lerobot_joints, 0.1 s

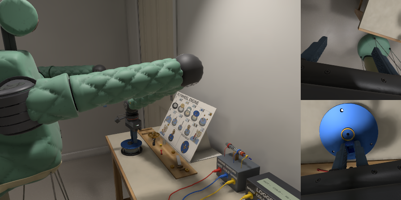R joints 98 6 -116 111 -92 63 -83, 550 181 62, 0 0 -100, -11 99 0, 18. L joints 109 98 -110 136 88 -91 39, 461 504 212, 0 0 -100, 0 -100 0, 100. Torso joints 688. Base. Camera 178 -965 615, 37 89 -26, 92 -40 -5
{"right_j1.pos": 98.2, "right_j2.pos": 6.3, "right_j3.pos": -116.2, "right_j4.pos": 111.1, "right_j5.pos": -92.0, "right_j6.pos": 63.2, "right_j7.pos": -82.6, "right_grip.pos": 16, "left_j1.pos": 109.5, "left_j2.pos": 97.6, "left_j3.pos": -109.7, "left_j4.pos": 136.0, "left_j5.pos": 87.5, "left_j6.pos": -91.2, "left_j7.pos": 38.9, "left_grip.pos": 91, "t1.pos": 688.3, "forward.pos": 0.0, "left.pos": 0.0, "turn_left.pos": 0.0}

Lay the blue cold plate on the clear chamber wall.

{"right_j1.pos": 98.1, "right_j2.pos": 6.2, "right_j3.pos": -116.3, "right_j4.pos": 110.9, "right_j5.pos": -92.0, "right_j6.pos": 63.2, "right_j7.pos": -82.6, "right_grip.pos": 0, "left_j1.pos": 109.5, "left_j2.pos": 97.6, "left_j3.pos": -109.7, "left_j4.pos": 136.1, "left_j5.pos": 87.5, "left_j6.pos": -91.2, "left_j7.pos": 38.9, "left_grip.pos": 91, "t1.pos": 688.4, "forward.pos": 0.0, "left.pos": 0.0, "turn_left.pos": 0.0}
